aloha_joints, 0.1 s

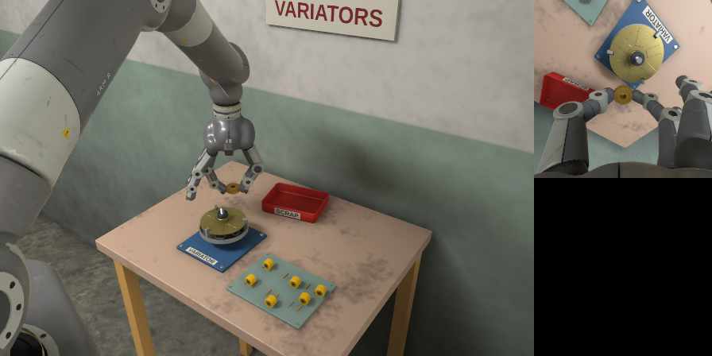R joints -37 56 2 70 -19 63 -122, 594 424 120, 0 0 -100, -81 58 0, 26, tips 0 -26 175, 30 95 176, 0 23 177, -30 103 173. Torso joints 879. Camera 127 -366 665, 50 70 -50, 80 -59 -3
[-0.646, 0.977, 0.043, 1.229, -0.339, 1.100, -2.126, 0.17, 0.000, -0.026, 0.175, 0.030, 0.095, 0.176, 0.000, 0.023, 0.177, -0.030, 0.103, 0.173, 0.879]

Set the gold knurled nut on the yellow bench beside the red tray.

[-0.692, 1.090, -0.049, 1.064, -0.261, 1.162, -1.749, 0.07, 0.000, 0.002, 0.163, 0.030, 0.095, 0.176, 0.000, -0.019, 0.156, -0.030, 0.108, 0.170, 0.879]
